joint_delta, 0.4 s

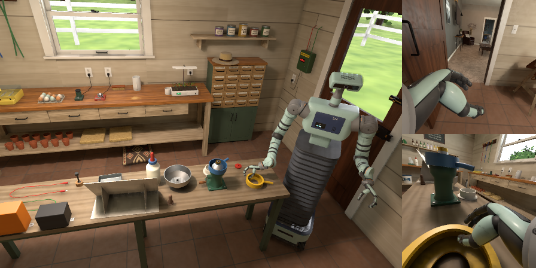R joints -6 14 -9 89 -26 -75 155, 395 -408 39, 63 -16 -76, -10 -99 13, 27, tips 12 20 104, 18 59 105, 3 60 105. L joints -12 12 2 125 11 -66 103, 419 323 202, 67 -34 -66, -46 -89 0, 50, tips 13 -8 105, 18 -70 105, 4 -71 106. Torso joints 363. Base. Camera 1783 -137 1274, -75 -38 -54, -48 88 5

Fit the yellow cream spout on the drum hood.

R508479518464465536496501t500500500i500499499m500500500 L500500500500500500500501t500500500i500500500m500500500 B500500500
